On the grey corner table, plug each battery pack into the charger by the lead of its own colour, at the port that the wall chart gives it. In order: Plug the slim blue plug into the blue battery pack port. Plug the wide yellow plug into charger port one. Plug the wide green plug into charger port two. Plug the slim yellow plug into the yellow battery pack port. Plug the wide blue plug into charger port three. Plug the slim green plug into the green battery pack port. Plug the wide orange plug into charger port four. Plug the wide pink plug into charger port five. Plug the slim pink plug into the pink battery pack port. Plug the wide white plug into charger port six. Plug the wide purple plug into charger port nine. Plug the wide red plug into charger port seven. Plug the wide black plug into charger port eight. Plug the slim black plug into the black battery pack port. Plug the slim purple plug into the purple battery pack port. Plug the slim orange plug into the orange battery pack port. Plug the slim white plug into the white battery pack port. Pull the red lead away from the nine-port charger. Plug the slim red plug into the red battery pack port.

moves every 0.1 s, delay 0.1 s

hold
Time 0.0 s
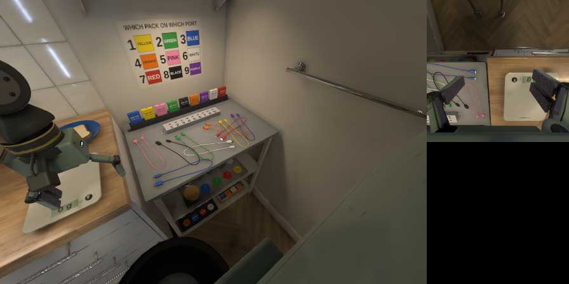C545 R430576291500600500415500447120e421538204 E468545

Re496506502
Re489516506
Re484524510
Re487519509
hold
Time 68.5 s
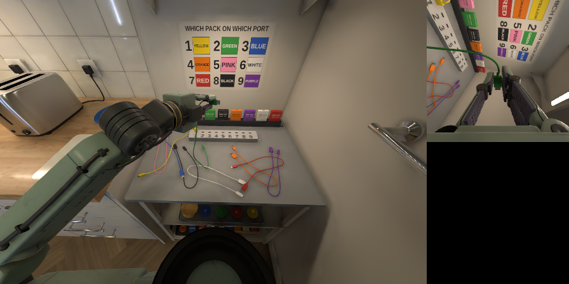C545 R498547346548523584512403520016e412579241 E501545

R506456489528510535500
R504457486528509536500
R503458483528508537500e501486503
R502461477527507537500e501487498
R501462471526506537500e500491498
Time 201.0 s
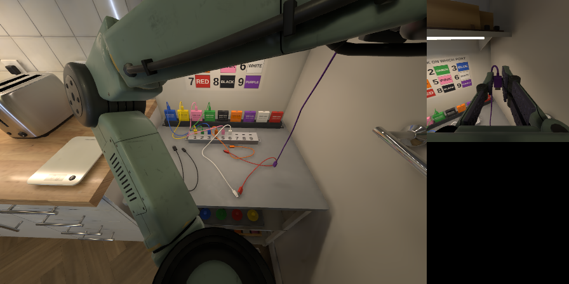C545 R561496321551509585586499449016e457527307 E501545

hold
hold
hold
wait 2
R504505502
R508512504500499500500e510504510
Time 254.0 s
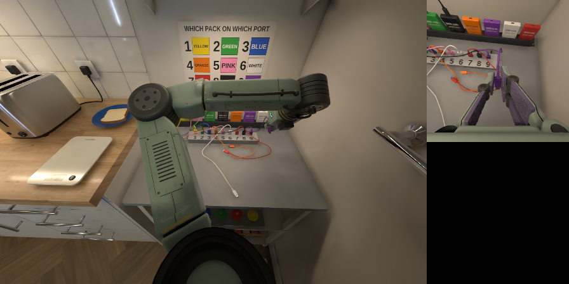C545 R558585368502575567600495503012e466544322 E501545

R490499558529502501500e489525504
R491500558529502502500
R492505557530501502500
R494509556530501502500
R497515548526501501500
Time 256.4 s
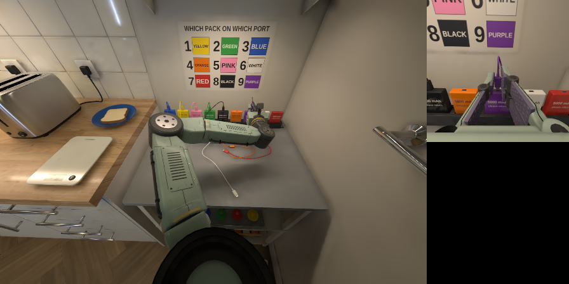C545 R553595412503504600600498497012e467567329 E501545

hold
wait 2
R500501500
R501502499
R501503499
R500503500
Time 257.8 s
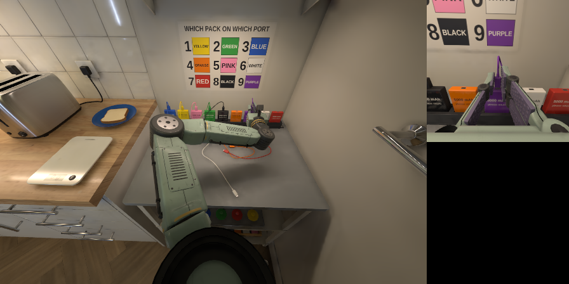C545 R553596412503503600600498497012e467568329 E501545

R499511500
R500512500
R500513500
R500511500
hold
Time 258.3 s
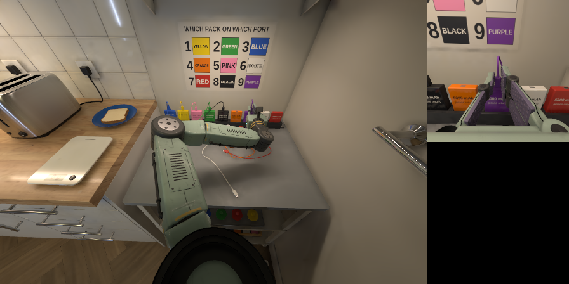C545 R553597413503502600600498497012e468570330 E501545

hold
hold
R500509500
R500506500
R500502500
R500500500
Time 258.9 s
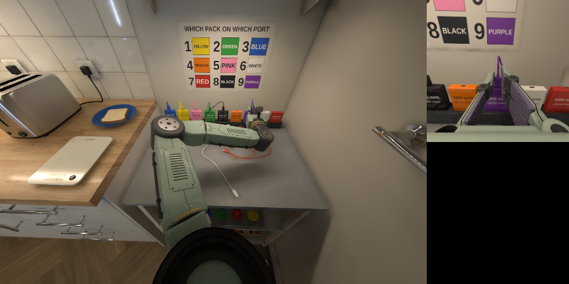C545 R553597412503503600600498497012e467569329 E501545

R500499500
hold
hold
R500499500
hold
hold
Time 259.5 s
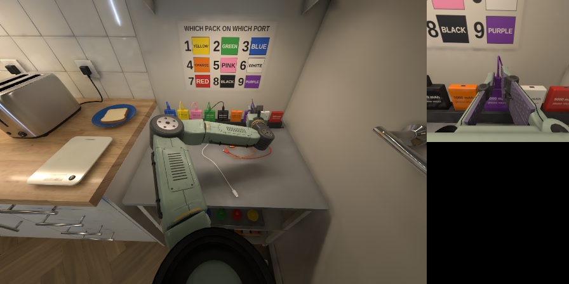C545 R553597412503505600600498497012e467569329 E501545

hold
R500500500
R500501500501500500510
R500501500501500500505
R500501500500500500500
hold
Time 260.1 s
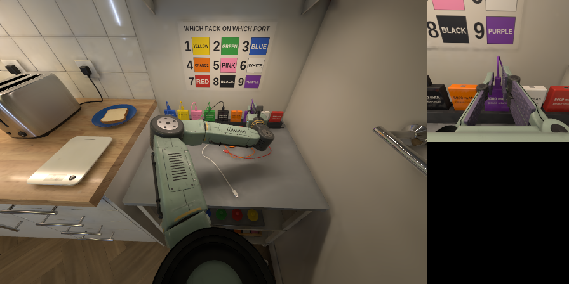C545 R553597412503504600600499497017e467569329 E501545

hold
hold
R500499494
R499498487
R498496475e495492497
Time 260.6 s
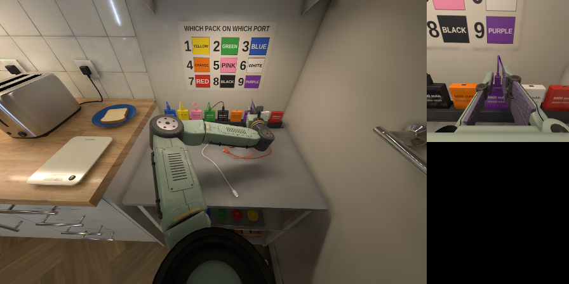C545 R553597410503504600600498497017e466569329 E501545

R496494465498500499503
R493490461488499495500
R490487463476496490500
R490486471467493485500
R491491479463490482500
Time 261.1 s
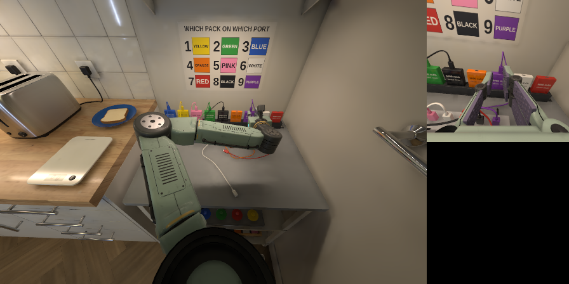C545 R549592393501531595599486504020e459564325 E501545

R491493483461486478500
R490493484463481477500
R489495485465475476500e511506507
R488498486468470476500e510497505
R486500487472465477500e506481500
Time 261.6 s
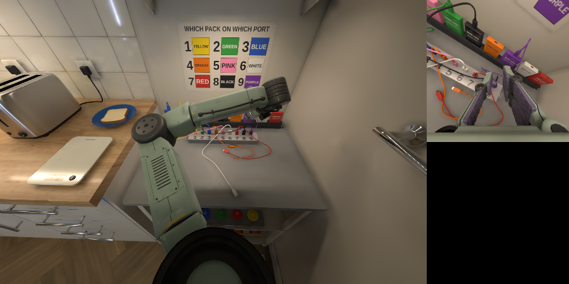C545 R543589384497581558577465553020e461565326 E501545

R486500487476461479500e501471495
R486500488480457481500e499474494
R486500489484454484500e500476494
R486500491487453486500e498482494
R487500492489451488500e498491496
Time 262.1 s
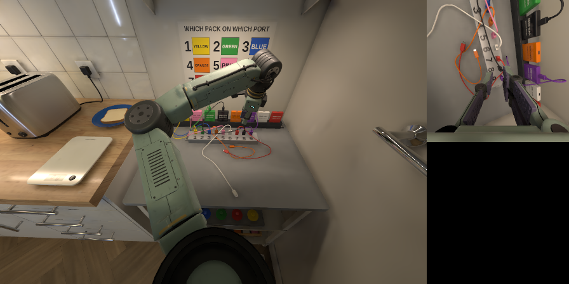C545 R536589379496597525505475597020e461553323 E501545

R488504492491450490500e498500499
R488507493492448492500e497501499
R489510495494448493500e496501498
R489511496496448495500e494503497
R490514496497448496500e494502497
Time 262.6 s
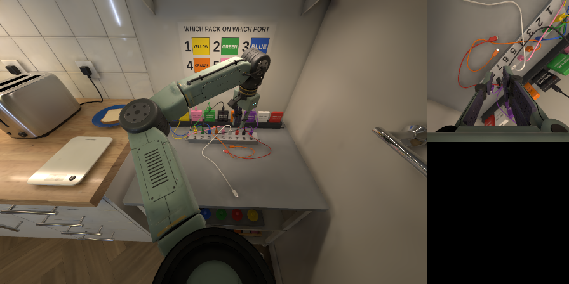C545 R530593375496600509424491565020e459553322 E501545

R490515497498447497500e494501497
R492515497499448497500e494501497
R493516498499447498500e494502497
R493516498500447498500e495501497
R494515498500448499500e495501497
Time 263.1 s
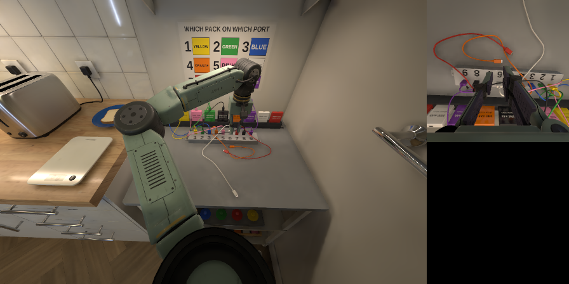C545 R526601374495600502403496477020e456554321 E501545

R495514499501448499500e496499497
R496514499501448499500e496498497
R497514499502448499500e497497497
R497513499502449500500e498497498
R498511500502456500500e499498499
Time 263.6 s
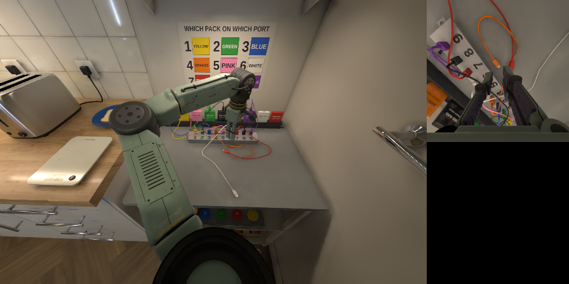C545 R524608373496600501452498412020e455553319 E501545

R499509500501467500500e499499499
R500508500501478499500e499500499
R500507500501487500500
R500504500500494500500
R500502500500498500500
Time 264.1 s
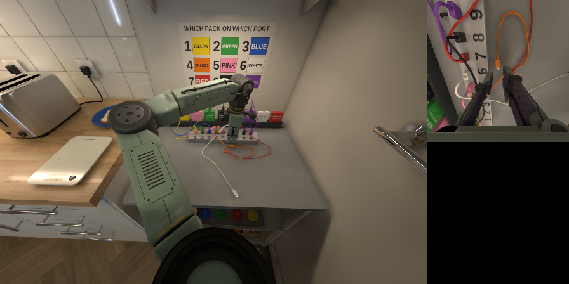C545 R524612373495600500496500400020e454553319 E501545

R500501500
hold
hold
R506508499502499500497
R511515498504497500500
R513519498505497500500
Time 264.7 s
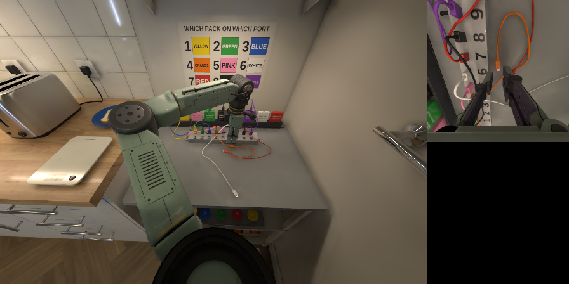C545 R525613373496600501498501400020e454553319 E501545

R512518498504497500500
R508515499503498500500
R503513500
R500511501
R500509501
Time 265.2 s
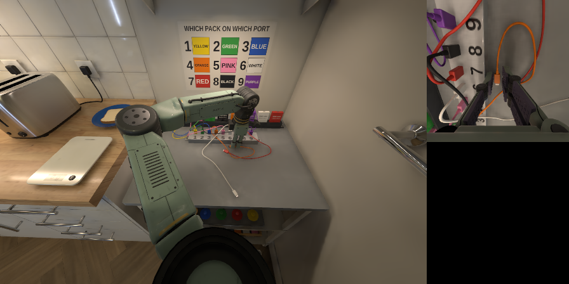C545 R529622373495600507502507400017e456556321 E501545

R500506501e500500500
R500504500
R500502500
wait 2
R500502500500500500483
hold
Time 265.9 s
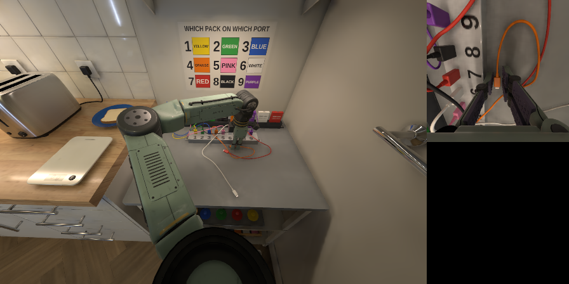C545 R529625373495600507502507400017e456557321 E501545

hold
hold
hold
hold
hold
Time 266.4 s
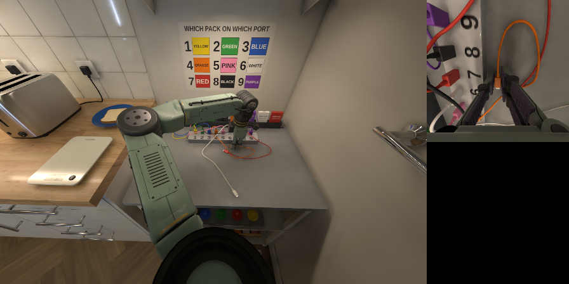C545 R529625373495600507502507400012e455557321 E501545

hold
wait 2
R500496501
R500489501
R500475500
R500464500501503500500
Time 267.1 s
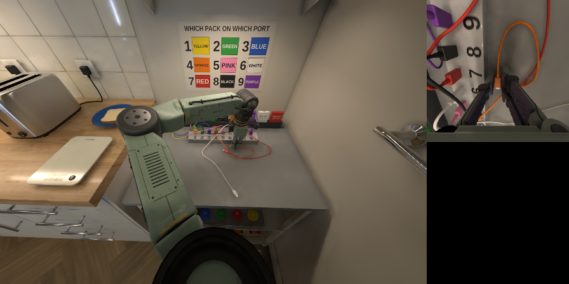C545 R529622373495600507502507400012e456555321 E501545

R500456501504515501500e499479493
R500456503507529503500e498477491
R501460505510540506500e496480490
R501469506512544509500e494488491
R502475507512546511500e494491492
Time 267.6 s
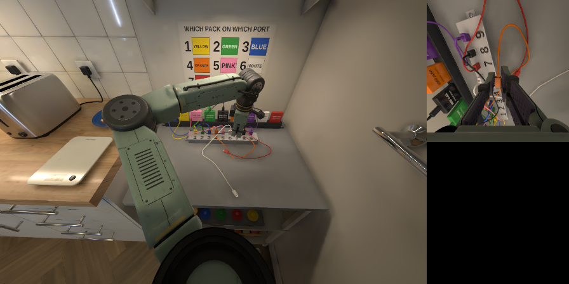C545 R530601375496598520459517410012e454546316 E501545

R501477508512545513500e492504496
R501479509513545516500e493507498
R502482510513545518500e494501496
R502484511513543521500e496492493
R502485511513542522500e495495494
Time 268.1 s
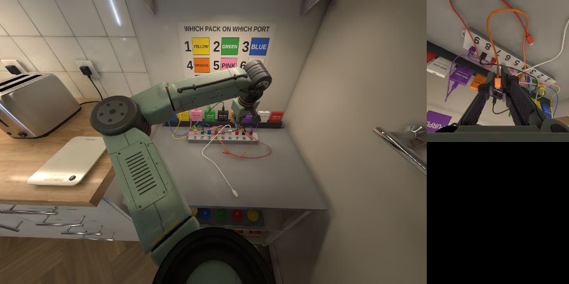C545 R530590379497589545405511472012e451546314 E501545

R502488512513541525500e495506499
R502490513513540527500e495504498
R503494514514539529500e496497495
R502495514514537530500e496502497
R502496515514536533500e497503499
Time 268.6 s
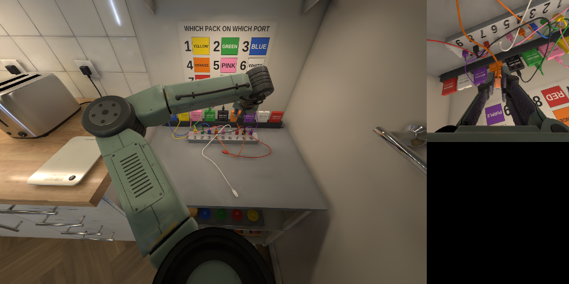C545 R531585385498576564410470532012e449546312 E501545

R502499515514533534500e497506500
R503499516514531536500e499501500
R503500516514529538500e499504501
R502498516515527539500e502500501
R502499516514525540500e499505502
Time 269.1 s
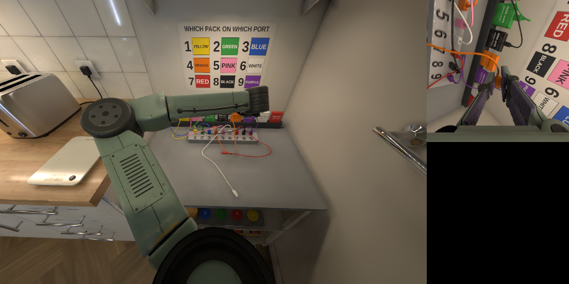C545 R533584393499557582475420555012e448547312 E501545

R502499517515523542500e501501502
R502501518515521543500e503504504
R502502517515518543500e503506505
R501504518515516544500e505504506
R501507518515514545500e508503507
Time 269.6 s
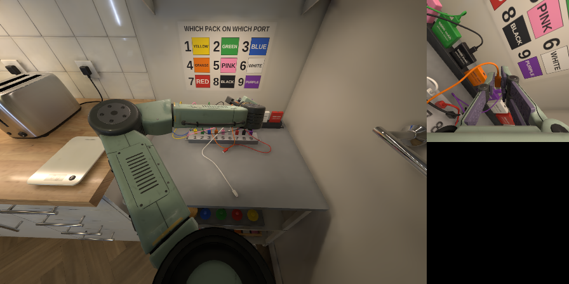C545 R534584402501531595562425524012e450550315 E501545

R501508518515511546500e508504508
R501511517514508545500e512504510
R501513517514506543500e513504511
R501512511510504530500e508511509
R500512507506502518500e503512506
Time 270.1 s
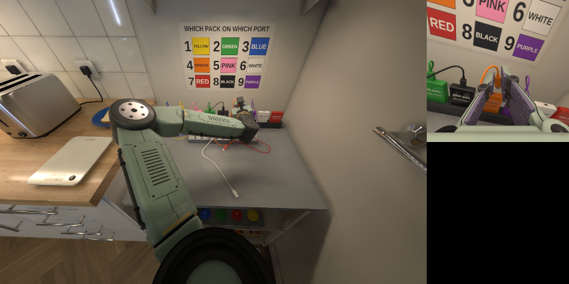C545 R534590411502507600599489499012e455552320 E501545

R500508503503501507500
R500505501501500502500
hold
hold
hold
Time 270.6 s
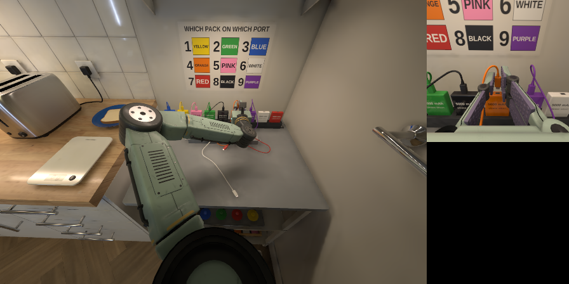C545 R534593413503503600600500497012e456555321 E501545

hold
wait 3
R500503500
R500505500
R500505500
R500504500
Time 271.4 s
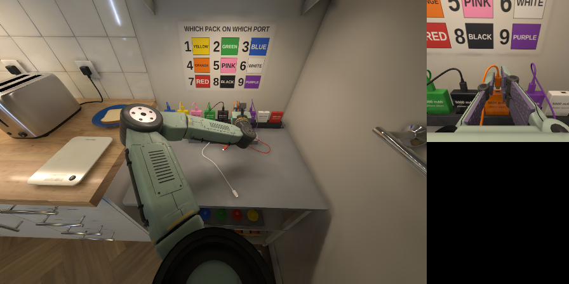C545 R534594412502503600600499498012e456556321 E501545

hold
hold
hold
R500501500
R500502500
R500503500
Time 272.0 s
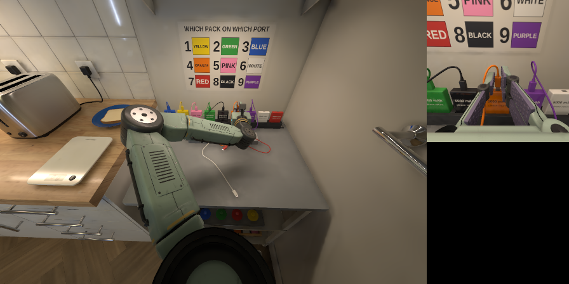C545 R534595413502503600600499498012e456556321 E501545

R500503500
R500504500
R500504500
R500504500
hold
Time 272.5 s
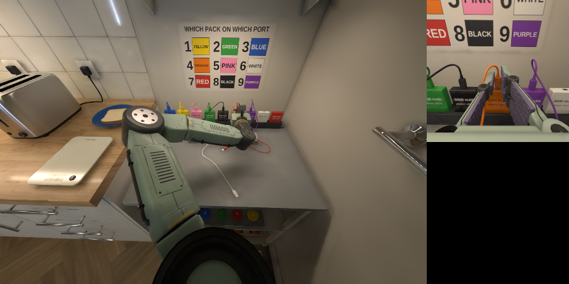C545 R534596413502502600600499498012e456557322 E501545

hold
R500506500
R500508500
R500510500
R500512500
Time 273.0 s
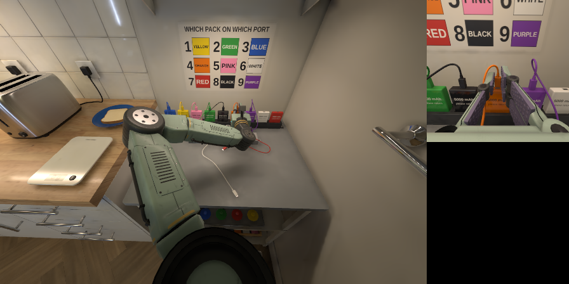C545 R534597413502501600600499498012e456558322 E501545

R500513500
R500514500
R500514500
hold
R500510500
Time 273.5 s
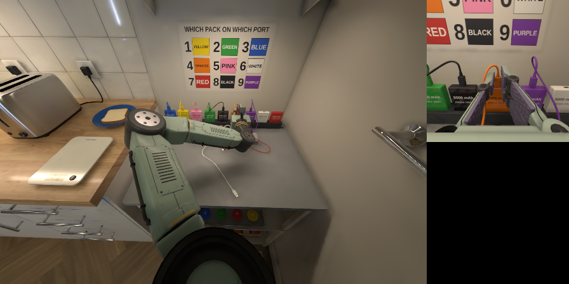C545 R534598413502500600600499498012e457560323 E501545

R500509500
R500505500
R500501500
R500499500
R500498500
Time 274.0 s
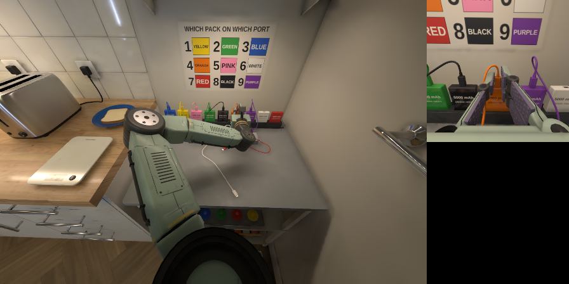C545 R534597413502503600600499498012e456558322 E501545

hold
R500498500
hold
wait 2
R500500500
R500501500500500500510
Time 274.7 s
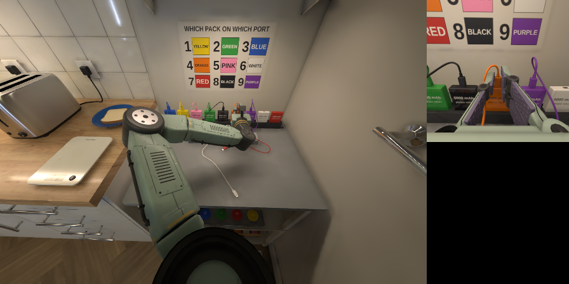C545 R534597412502503600600499498012e456558321 E501545

R500502500500500500505
R500501500
hold
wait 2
R500499495
R499498489
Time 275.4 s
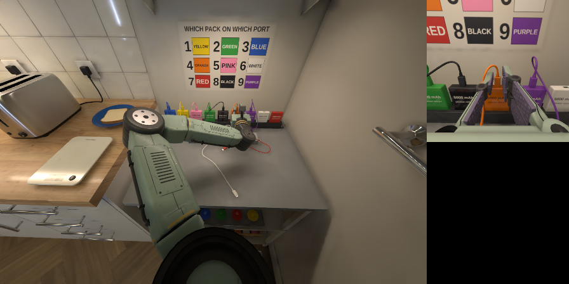C545 R534597412503503600600499498017e456558321 E501545

R499496479e496492495
R498494469499499500503
R498489458495499499500
R496484452490500497500
R494483449483499494500e474489476
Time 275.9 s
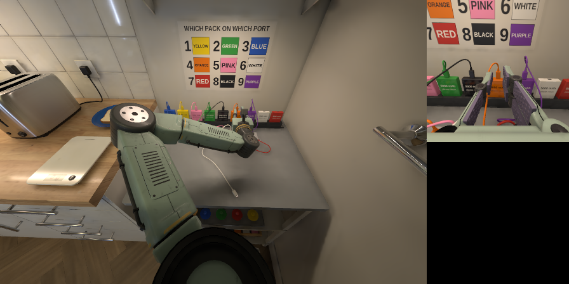C545 R533593394502510599600497498020e451551316 E501545

R493485449477498492500e472491474
R494490448473498492500e476492475
R495494446473498493500e479503481
R494499445473497493500e483510486
R492501445474496493500
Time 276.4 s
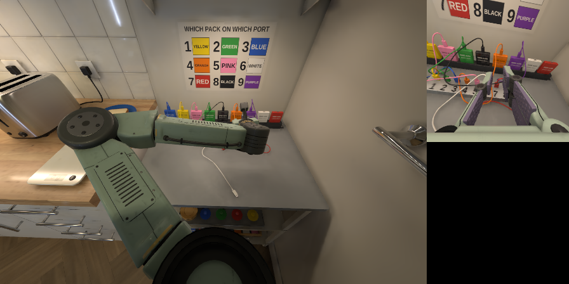C545 R530588370503547588599486504020e440549306 E501545

R492502444474495493500
R493503444474494494500
R493508446474494495500e496498494
R494513446473493496500e496493493
R493520448472493496500e496499494
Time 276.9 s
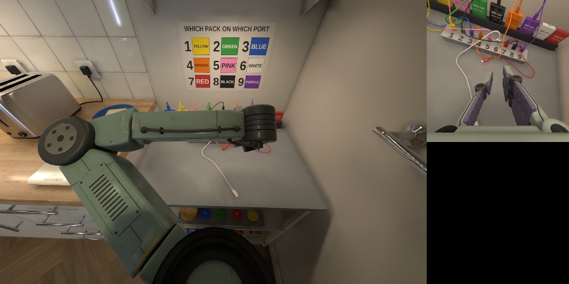C545 R526591339503583556596481523020e434550300 E501545

R494527451471492496500
R494533455470491497500
R495534461470491498500
R497531471472492499500
R499525482478493499500e501515506
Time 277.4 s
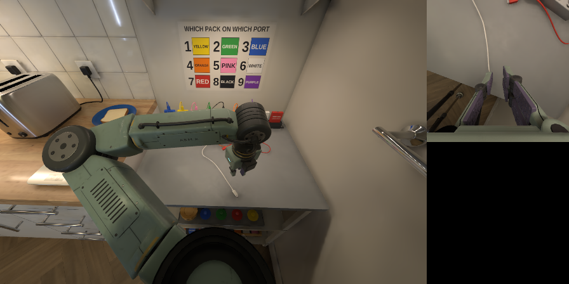C545 R523605319502599515591492541020e433556300 E501545

R500519491485495500500
R500513496492497500500
R500507499496499500500
R500503500499500500500
hold
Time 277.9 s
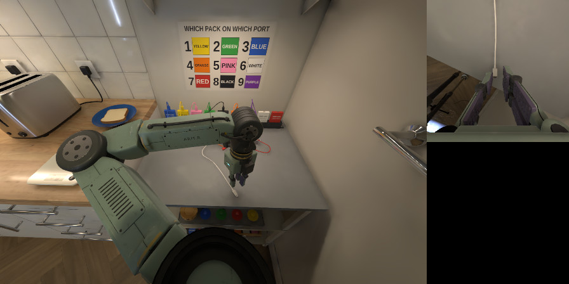C545 R523612316502600496588500547020e433562303 E501545

hold
hold
B497500500
B488500500
R500500500 B481500500
B483501500
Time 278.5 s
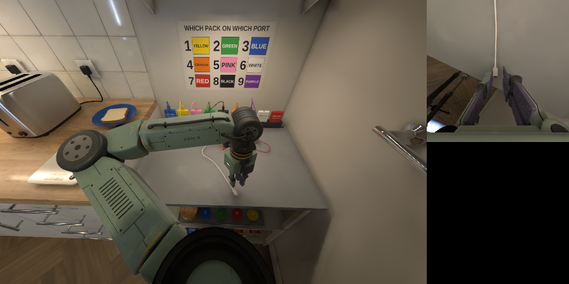C545 R523613316502600496588500547020e433561301 E501545

hold
hold
hold
hold
hold
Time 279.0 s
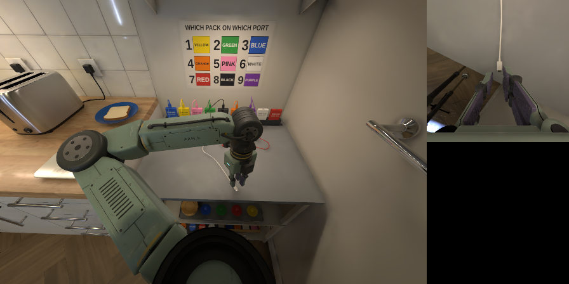C545 R523613316502600496588500547020e433562303 E501545

hold
hold
hold
R500501500
hold
hold
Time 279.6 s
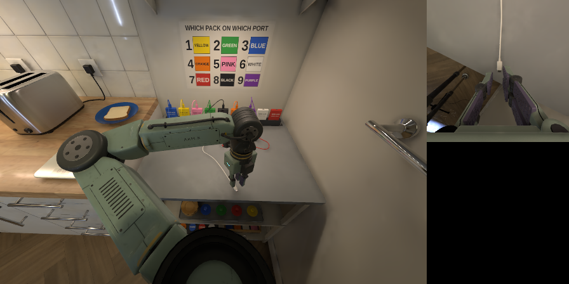C545 R523613316502600496588500547020e433562303 E501545

hold
R499507505
R498515509
R497519511
R496518510500501500500
R497516507
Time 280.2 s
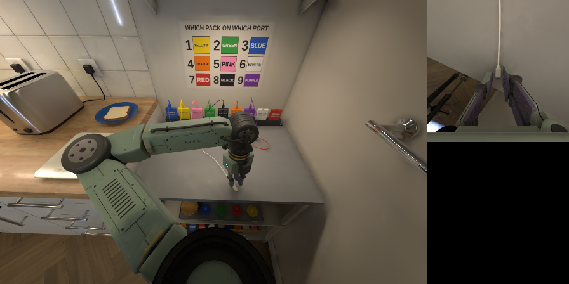C545 R522619319502600496588500547020e433565303 E501545

R499513503
R500511500
R500509499e501501500
R500506500
R500503500
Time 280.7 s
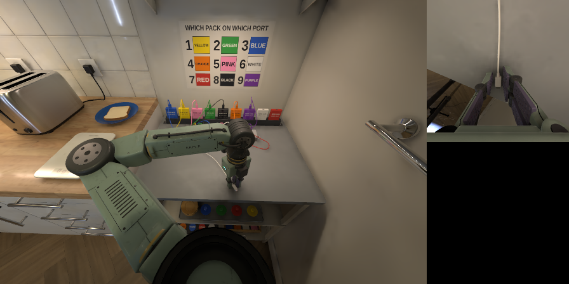C545 R522625320502600496589500546020e432568303 E501545

R500502500
hold
hold
R500501500500500500480
hold
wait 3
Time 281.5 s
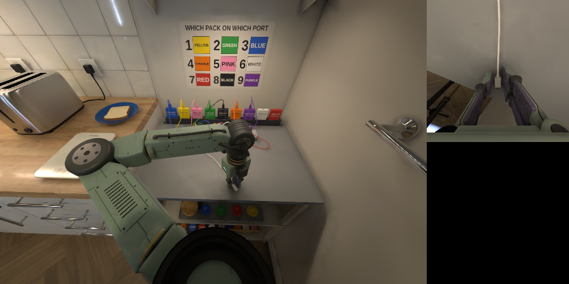C545 R522625321502600497589500546019e432568303 E501545

hold
hold
hold
hold
hold
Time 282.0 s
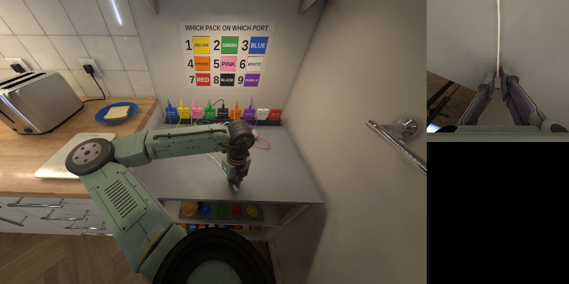C545 R522625321502600497589500546012e432568303 E501545

hold
hold
R500496500
R500490501
R501479502504501500500
R503470505510504500500
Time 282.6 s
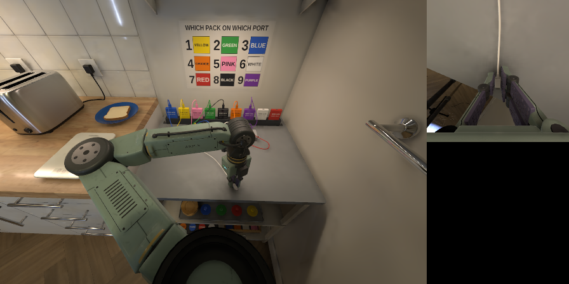C545 R522621321502600498589499546012e432567303 E501545

R505463511518507501500e502474497
R509462519525510501500e504471497
R515467531529511502500e509473503
R521476540528511502500e515478509
R524481544528510504500e520481515
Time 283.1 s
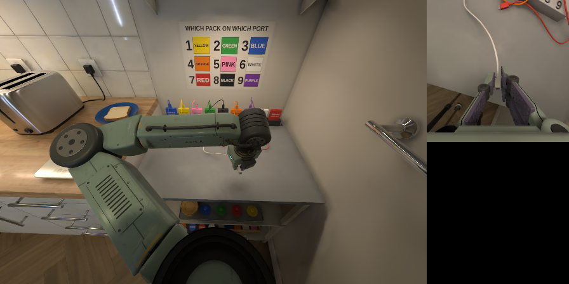C545 R527605331502594534594487530012e434556303 E501545

R524482544529510505500e521481514
R522482544531510506500
R518483544531509507500
R516483545531508508500e517501517
R515483543531507508500e518505518
